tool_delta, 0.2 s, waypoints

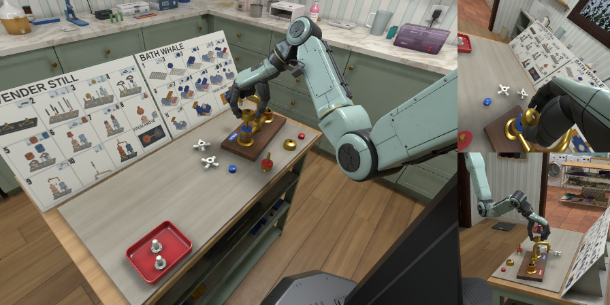R 75 413 677, 0 100 0, -99 0 12, 38, tips 19 26 148, 31 82 150, 8 82 150, -13 52 67. Base. Camera 561, 2 65 76, 100 -4 0

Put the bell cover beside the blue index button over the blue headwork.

R500500517500500500485t501515497i499492498m500492498r500500500 B500500500
